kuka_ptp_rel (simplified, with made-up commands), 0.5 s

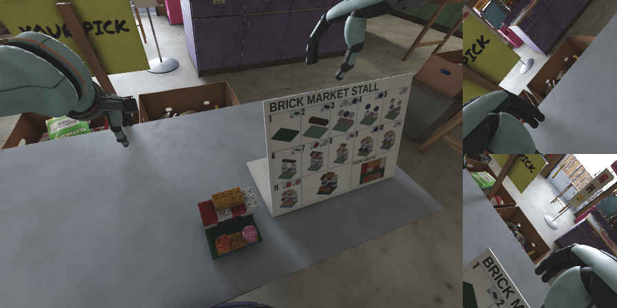R joints 89 68 -27 107 126 -120 73, 520 -198 1122, 0 0 -100, 91 42 0, 52, tips 13 7 104, 18 71 105, 3 71 105. L joints 102 77 -72 124 99 -100 114, 521 199 982, 0 0 -100, -98 -18 0, 51, tips 13 -7 105, 17 -71 105, 3 -71 105. Torso joints 163. Base. Camera 201 -6 1271, 64 -6 -77, -7 -100 2

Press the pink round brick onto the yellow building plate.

END
